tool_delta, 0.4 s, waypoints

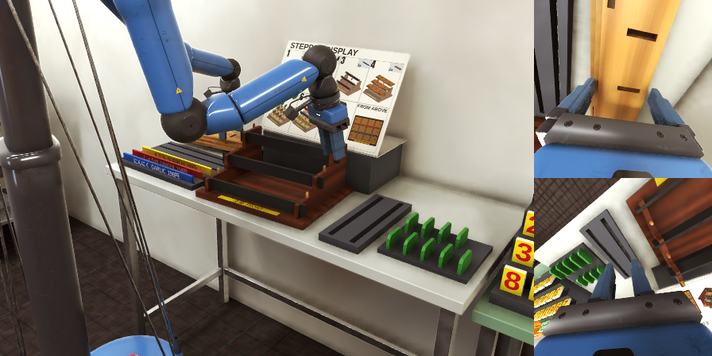R 162 423 1171, 21 97 12, -51 0 86, 30. L -126 570 1782, 0 100 0, 52 0 85, 94. Base. Camera 636, 0 39 92, 100 0 0

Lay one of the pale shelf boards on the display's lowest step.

L500501512500500500500 B500500500
